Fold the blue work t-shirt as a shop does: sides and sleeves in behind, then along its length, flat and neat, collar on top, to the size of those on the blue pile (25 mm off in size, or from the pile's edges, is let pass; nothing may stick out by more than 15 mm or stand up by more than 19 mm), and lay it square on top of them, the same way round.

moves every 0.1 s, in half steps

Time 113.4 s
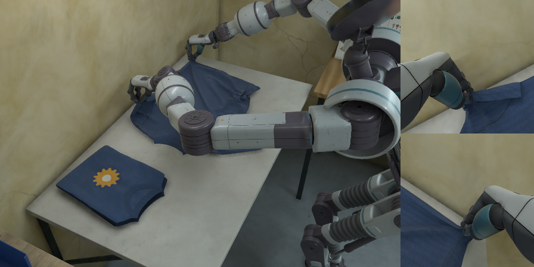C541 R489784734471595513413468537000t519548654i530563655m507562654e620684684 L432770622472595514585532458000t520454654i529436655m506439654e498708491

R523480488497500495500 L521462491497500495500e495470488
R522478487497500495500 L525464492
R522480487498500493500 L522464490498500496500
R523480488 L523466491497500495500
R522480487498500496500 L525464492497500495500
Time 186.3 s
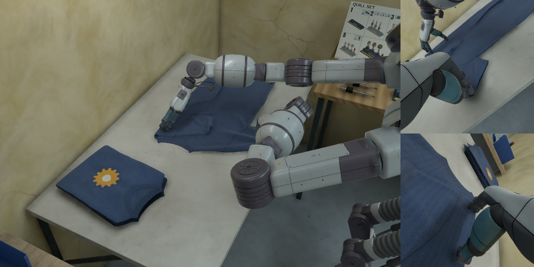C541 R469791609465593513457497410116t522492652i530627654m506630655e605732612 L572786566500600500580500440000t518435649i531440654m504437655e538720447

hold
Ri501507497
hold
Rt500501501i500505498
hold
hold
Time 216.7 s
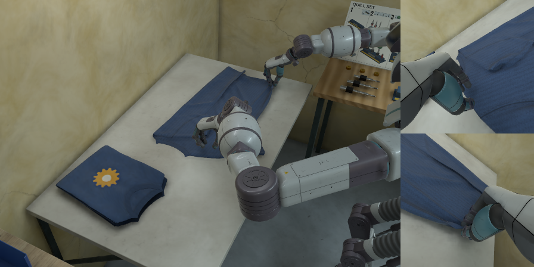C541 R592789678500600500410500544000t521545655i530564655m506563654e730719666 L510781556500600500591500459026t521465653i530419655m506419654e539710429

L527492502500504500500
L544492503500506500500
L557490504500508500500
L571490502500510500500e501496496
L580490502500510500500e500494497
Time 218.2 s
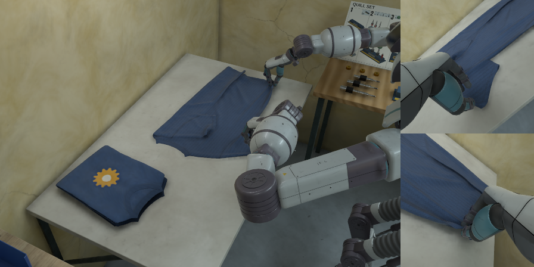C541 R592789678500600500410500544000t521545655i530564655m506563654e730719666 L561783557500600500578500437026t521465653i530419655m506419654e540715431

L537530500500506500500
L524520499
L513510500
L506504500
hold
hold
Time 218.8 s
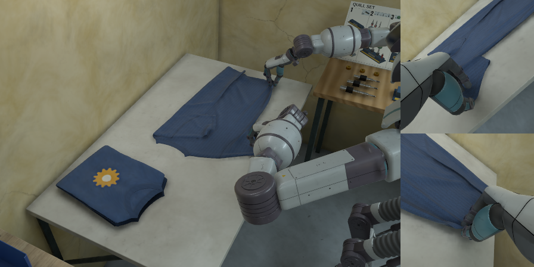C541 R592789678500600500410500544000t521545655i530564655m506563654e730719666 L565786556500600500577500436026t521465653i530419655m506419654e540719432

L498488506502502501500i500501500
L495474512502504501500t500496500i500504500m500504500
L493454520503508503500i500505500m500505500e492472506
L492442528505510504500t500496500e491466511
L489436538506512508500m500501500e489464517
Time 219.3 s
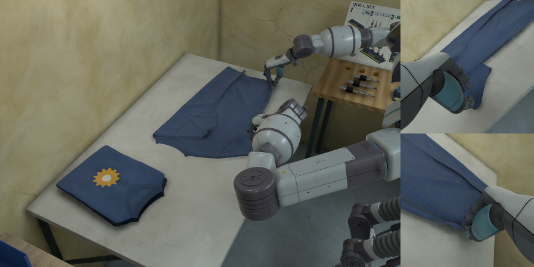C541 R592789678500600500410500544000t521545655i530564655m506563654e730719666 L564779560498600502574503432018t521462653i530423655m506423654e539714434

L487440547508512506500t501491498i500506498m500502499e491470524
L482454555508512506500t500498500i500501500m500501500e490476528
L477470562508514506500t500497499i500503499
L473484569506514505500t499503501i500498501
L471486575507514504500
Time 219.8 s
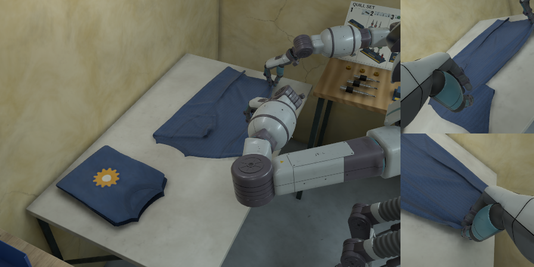C541 R592789678500600500410500544000t521545655i530564655m506563654e730719666 L559768574493599508565511425012t522458652i530426654m506424654e537709442

L469486581507512504500
L466488584507514504500i500499500e494494550
L465488588507514504500e495492556
L465490591507514504500e496494557
L466490594509514505500e500500562
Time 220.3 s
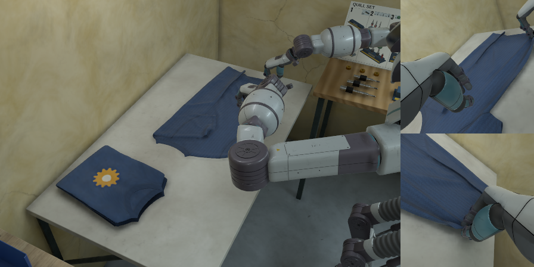C541 R592789678500600500410500544000t521545655i530564655m506563654e730719666 L551765596491599514555517418015t521460653i530425654m506424654e535708455

L466492597509514505500e502502567
L467494598507512504500e503502568
L472494599507512504500e505502572
L476494597509514505500e508502572
L480498595509514505500e509502570
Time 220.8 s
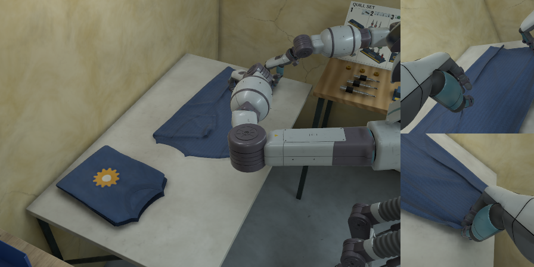C541 R592789678500600500410500544000t521545655i530564655m506563654e730719666 L543763621490597521545523414015t521460653i530425654m506424654e536707473

L485496592509514505500
L492498590507512504500
L500498587507512504500
L507500585507514504500e519506568
L517502579507514504500e520502564
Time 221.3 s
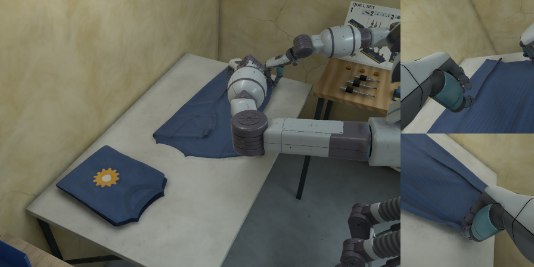C541 R592789678500600500410500544000t521545655i530564655m506563654e730719666 L542763643491596527534529410015t521460653i530425654m506424654e540708491

L525506579507512504500e521504565
L532514580506510502500e526512569
L536520585506510502500e532518574
L536524588506512502500e538518576
L537534586506512502500e542522577
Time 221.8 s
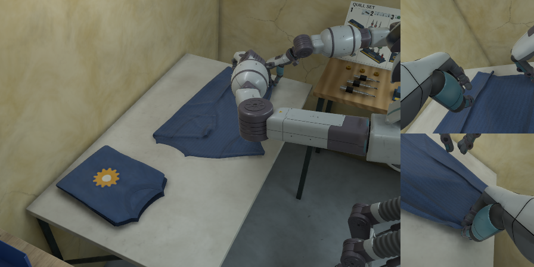C541 R592789678500600500410500544000t521545655i530564655m506563654e730719666 L550766664492594532524533409015t521460653i530425654m506424654e547710509

L536542582504510501500e545526574
L534546578504510501500e549544570
L530548567506510502500e549558557
L526554556506508502500
L519556542504506501500
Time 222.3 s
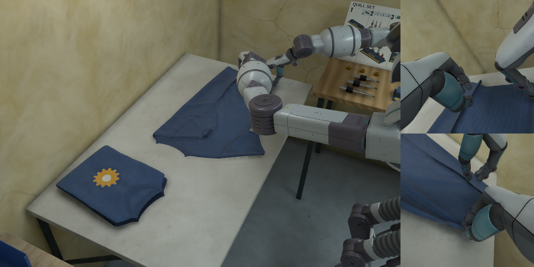C541 R592789678500600500410500544000t521545655i530564655m506563654e730719666 L558777683494593536515537408015t521460653i530424654m506424654e559719525

L514556530
L510550519
L507538511
L503520505
hold
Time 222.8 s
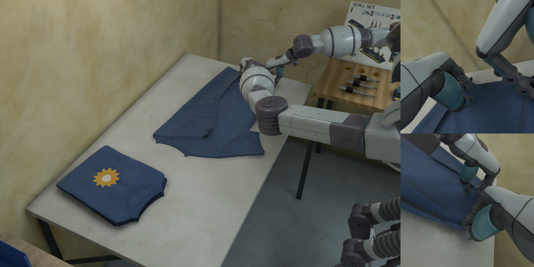C541 R592789678500600500410500544000t521545655i530564655m506563654e730719666 L561787688494593537514537408015t521460653i530425654m506424654e565725531

hold
hold
hold
L500502500
L500504500
L500508500
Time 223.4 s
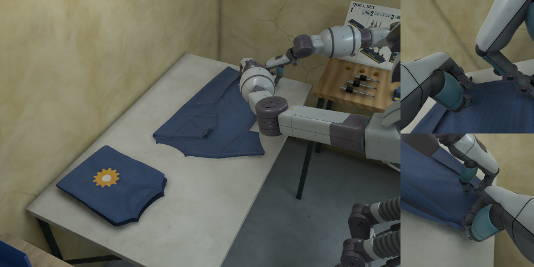C541 R592789678500600500410500544000t521545655i530564655m506563654e730719666 L560788688494593537514538408015t521460653i530425654m506424654e565725531

L500508500
L500508500
L500508500
L500508500
L500508500
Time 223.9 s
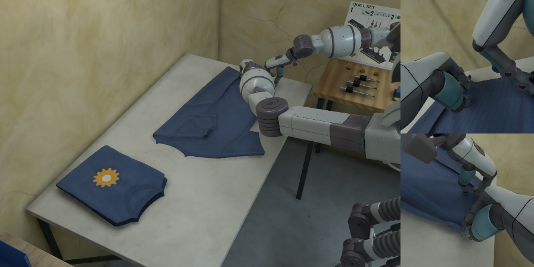C541 R592789678500600500410500544000t521545655i530564655m506563654e730719666 L560789688494593537514538408015t521460653i530425654m506424654e566726531

L500508500
L500510500
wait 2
Lt501503501
hold
L499508502t501504501
hold
L500510500t501505501
hold
Lt501506501
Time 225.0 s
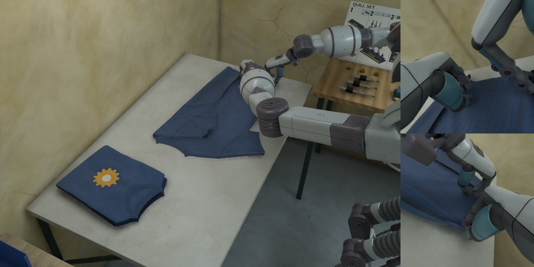C541 R592789678500600500410500544000t521545655i530564655m506563654e730719666 L560790687494593537514538408013t521458653i530425654m506424654e566727531

Lt500507502
hold
Rt502522493i499486495m500495498 Lt501507502
R500500500t501518495i499488496m500496498 Lt501508502
R503500500t501515496i500490497m500497499
R507500498500502500500t501514496i500492497m500498499 Lt501509502
R509502495t501512497 L499508502
R511502493t501512497i499494498 Lt501509502
R509500495500502500500t501511497m500498499 Lt501509502
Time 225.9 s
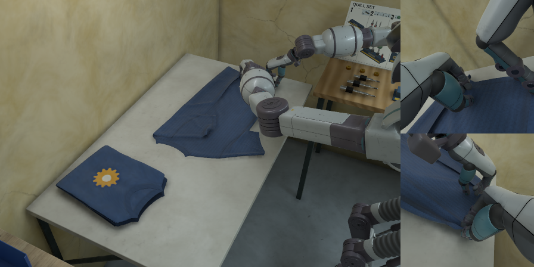C541 R594789677500600500410500545000t521544655i530562655m506563655e732718666 L560790688494593537514538408014t521459653i530425654m506424654e566727531

R509498495t501511497 Lt501509502
R509500495i500495498
R511500496500502500500t501510497 Lt501509502
R509502495 Lt500509502
R511500493i500496499
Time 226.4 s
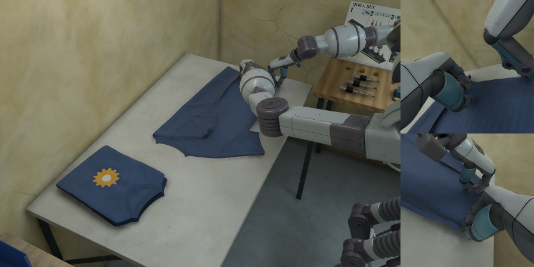C541 R596789675499600501411499546000t521543655i530562655m506563655e734715666 L560790688494593537514538408014t522459653i530425654m506424654e566727531

R511502493498502499500m500499499 Lt500509502
R511500496t501510498
R509500495
R509500495500502500500 L498510499
R509500495
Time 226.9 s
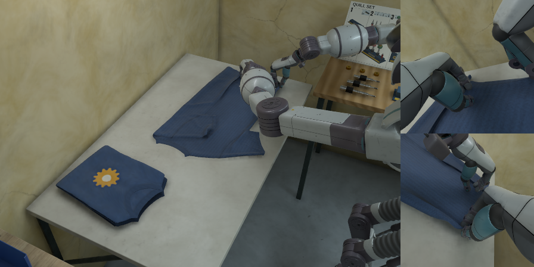C541 R599789674500600500412500547000t521544655i530564655m506564655e736713665 L560789688494593537514538408015t522460654i530425654m506424654e566726531

R509500495500502500500
R508500496
R507502498 Lt499508501
hold
L497510500
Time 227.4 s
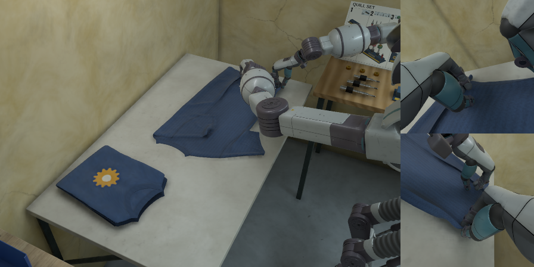C541 R601789673499600500412499548000t521544655i531564655m506565655e737712665 L560789688494593537514538408016t522461654i530425654m506424654e566726531

Lt498507501
hold
L498510499
Ri499495498 Lt498506501
R503500500
R505500497t500508498 Lt498506501
R508502496500502500500i500496499
R509502495 Lt497505501
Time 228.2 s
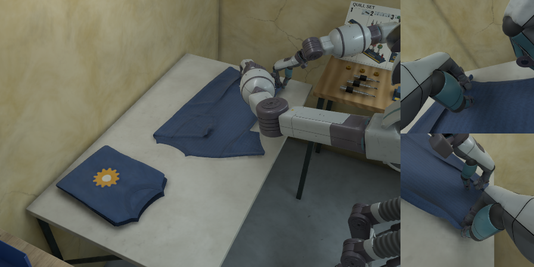C541 R602789672499600500413499548000t521544655i530563655m506565655e738711665 L561789688494593537514538408016t522461653i530425654m506424654e566727531

R509502495
R511500493t501508498
R511502493
R512502495498502499500m500497499 Lt497505501
R512502495
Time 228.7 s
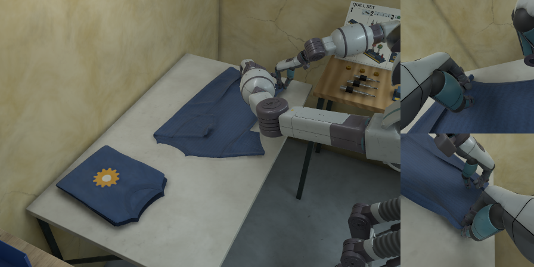C541 R604789671499600500413499549000t521545655i531565656m506565655e740708665 L561789688495593537514537408016t522461654i530425654m506424654e566727531

R511502496 Lt497504500
R508502496
hold
L497508500t497503501
Lt499499500i500501500
Lt500494499i500504499m500502499
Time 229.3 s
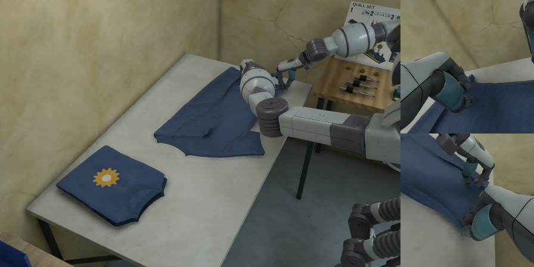C541 R606789670499600500413499550000t521546655i531565656m506565655e741707665 L561790688495593537514537408015t522460653i530425654m506424654e566727531

Lt500491497i500506498m500503499
L496508502t500494498i500504499
Lt499498500i500501500m500501500
L500504500t500502501
L501504498t499503501i500499500
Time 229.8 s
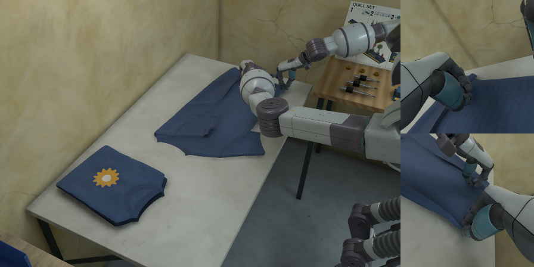C541 R606789670500600500413500550000t521546655i531564655m506564655e741707665 L560791688494593537514537408005t522453651i530429653m506427653e566727531

R500500500 L500508500i500499501
hold
Lt499505502i500499501
Li500499500m500500501
L499508502
R496502502500502500500t501512496i499492497m500497498
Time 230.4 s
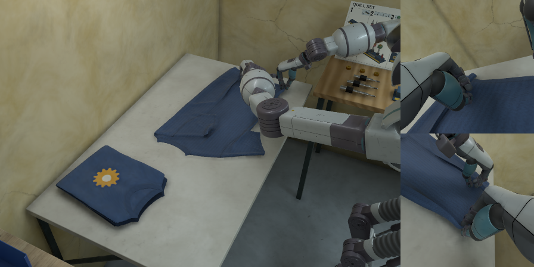C541 R606789670500600500413500550000t521546655i531564655m506564655e741707665 L560791688494593537514538408005t522453652i530427654m506427654e566727531

R492502506t502518494i499488495m500495497
R488502508t502523492i498484494m501493497
R488502508
R488502508500502500500
R488502508
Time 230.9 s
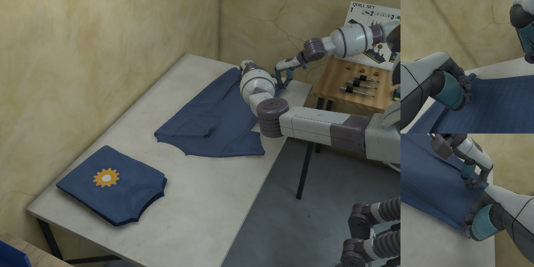C541 R603789671499600500414500551000t520547654i529564655m506561654e739709665 L560791688494593537514538408005t522453652i530427654m506427655e566727531

R492502506
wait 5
R499502502
hold
hold
R499502502 L498496499t500506501
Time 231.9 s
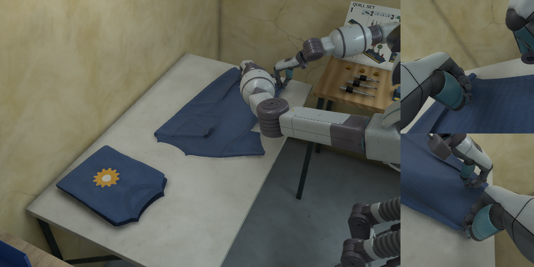C541 R603789672499600500414500551000t520547654i528564655m506561654e738711665 L560791688494593537514538408005t522453652i530427654m506427655e566727531

L498480499t500508502i500497501m500497500
R499502502 L497458497t500510501i500493500m500494500
L498440493500498500500t500508501i500492500m500492500
L496434483498496499500e473468480
L493440474498494499500e469468474
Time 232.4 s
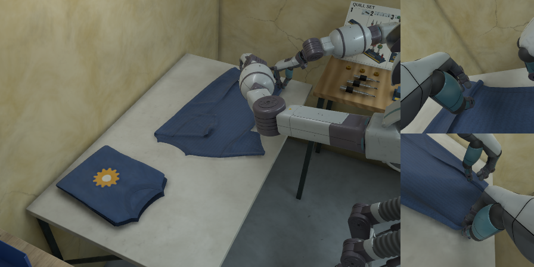C541 R602789672499600500414500551000t520547654i528564655m506561654e738711665 L560779685494593536516537408025t522464653i530419654m506419655e562723528

L487450460496492499500
L481456445494490498500
L474460428494488498500
L471464416494488498500
L466468406494488498500e450484419
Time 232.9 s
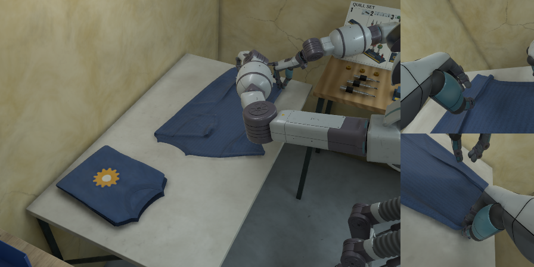C541 R602789672499600500414500551000t520547654i528564655m506561654e738711665 L554768669491594532525533409026t522465653i530419654m506418655e552719515

L466472401494488498500e453482416
L467478399493488499500e457482414
L471482400494488498500e464486415
L475490406493488496500e470490420
L477496410493488496500e477492428
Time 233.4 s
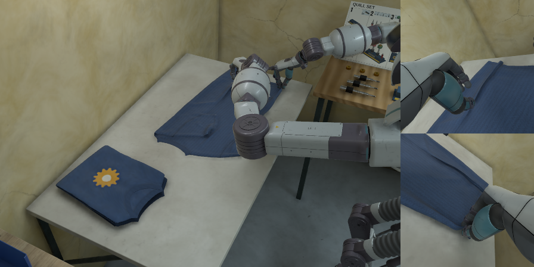C541 R602789672499600500414499551000t520547654i528564655m506561654e738710665 L546764644490596527535529411026t522465653i530419654m506418655e542716493

L484502416491488495500e480494434
L491502417491486495500e483494436
L500506413491486495500e486498436
L505506410493486496500e487498434
L512508408491486495500e490500434
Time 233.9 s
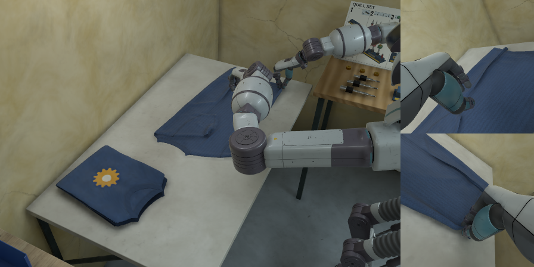C541 R602789672499600500414500551000t520547654i528564655m506561654e738711665 L545764622490597521547523415026t522465653i530419654m506418655e538715476

L516508406491486495500e491498433
L522508406491486495500e494500432
L526514404492486494500e497504435
L529514407492486494500e499504436
L529514407491486495500e500502438
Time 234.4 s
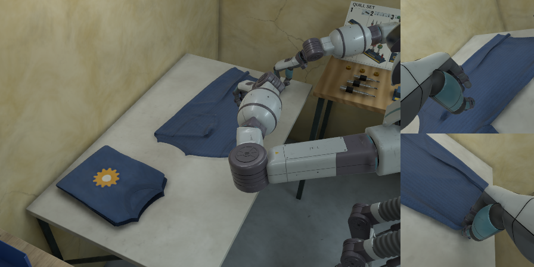C541 R602789672499600500414500551000t520547654i528564655m506561654e738711665 L551766598492599514558516420026t522465653i530419654m506418655e537716459

L530516408491486495500e502504442
L532518409491486495500e504504443
L532522412491486495500e505506447
L531520416491486495500e506504450
L529524422491486495500e506506455
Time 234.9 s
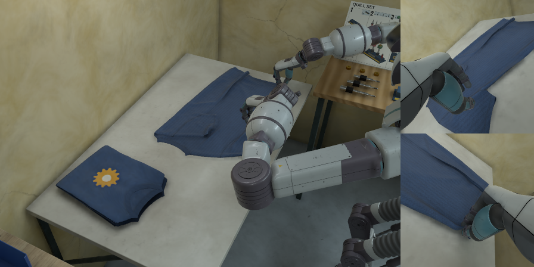C541 R602789672499600500414500551000t520547654i528564655m506561654e738711665 L558771576494600508568510427026t522465653i530419654m506418655e538718444

L526526425492486494500
L524534431491488492500
L522544437491488492500
L517552449492490494500
L513554459494492495500e511522475
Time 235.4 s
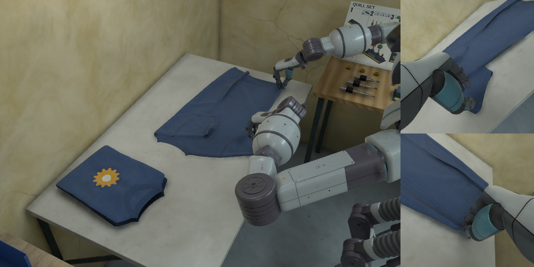C541 R602789672499600500414500551000t520547654i528564655m506561654e738711665 L564780560499600502575502434026t522465653i530419654m506418655e541722434

L509546471495494496500e507514482
L508534481497496497500
L505518488
hold
L500500500
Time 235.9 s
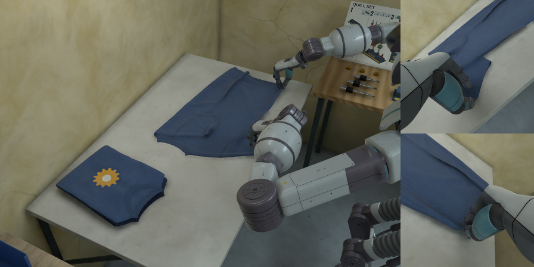C541 R602789672499600500414500551000t520547654i528564655m506561654e738711665 L565786556500600500577500436026t522465653i530419654m506418655e542725431

hold
hold
L500506500
L501516498
L501520498
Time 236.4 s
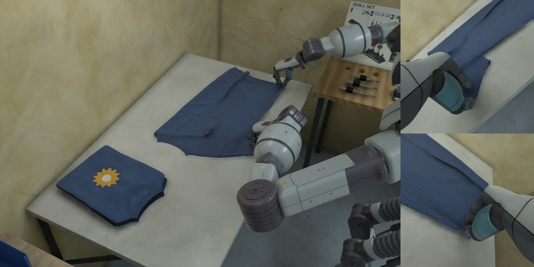C541 R602789672499600500414500551000t520547654i528564655m506561654e738711665 L565788557500600500576500436026t522465653i530419654m506418655e542725431

L501516498
L500508500
L500506500
L500506500
L500506500
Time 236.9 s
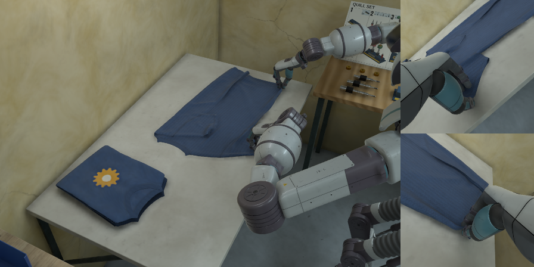C541 R602789672499600500414500551000t520547654i528564655m506561654e738711665 L565790556500600500577500436026t522465653i530419654m506418655e543727431

L500506500
L500506500
L500506500
L500506500
L500506500
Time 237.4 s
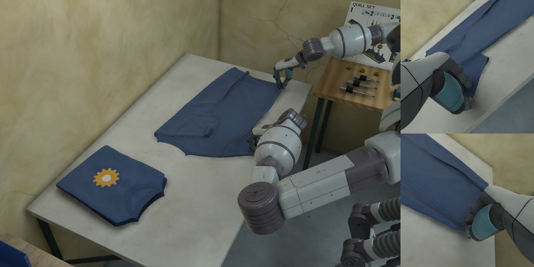C541 R602789672499600500414500551000t520547654i528564655m506561654e738711665 L565791557500600500577500436025t522465653i530419654m506419654e543728431

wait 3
Lt500495499i500502500m500503500
Lt500494499i500503500m500505500
Lt500494500i500503500
Li500503500m500505500
Lt500497500i500503500m500504500
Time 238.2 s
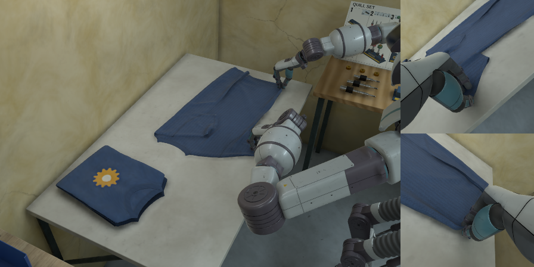C541 R602789672499600500414500551000t520547654i528564655m506561654e738711665 L565791557500600500577500436015t522459653i530422654m506424654e543728431

L501506498t500496500i500503500m500504500
Lt500496500i500503500m500504500
Lt499496500i500503500m500504500
Lt499496500i500503500m500504500
Lt499496500i500503501m500504500
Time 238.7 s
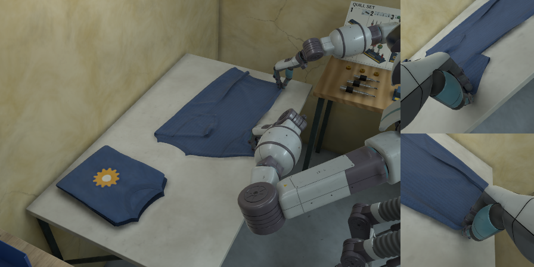C541 R602789672499600500414500551000t520547654i528564655m506561654e738711665 L565791557500600500577500436005t521454653i530427654m506430654e543728431

Lt500496500i500503501m500504500
Lt500495500i500504500m500505500
Lt500495500i500506500m500505500
Lt500495500i500506500m500505500
L501506498i500501500m500501500
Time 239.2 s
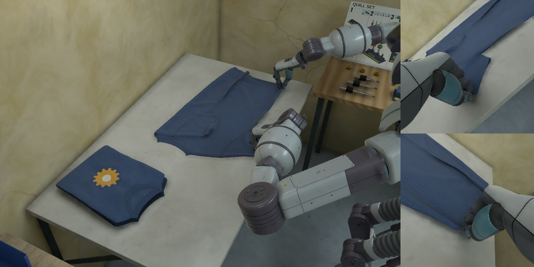C541 R602789672499600500414500551000t520547654i528564655m506561654e738711665 L565791557500600500577501436000t521450654i530432656m506436655e543728431

Lt501489497i500506498m500503499
Lt501482494i500511496m500505498
L501506498t502478492i500514495m501507497
Li499514494
hold
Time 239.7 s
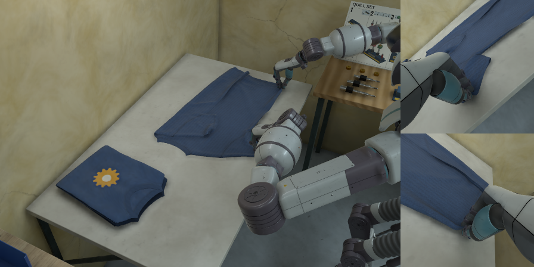C541 R602789672499600500414500551000t520547654i528564655m506561654e738711665 L565791557500600500577500436000t520446653i530431655m506439654e543728431

hold
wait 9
L498500499
R499498502500502500500 L497492500
R497496503 L496480502
R496494502 L493470505
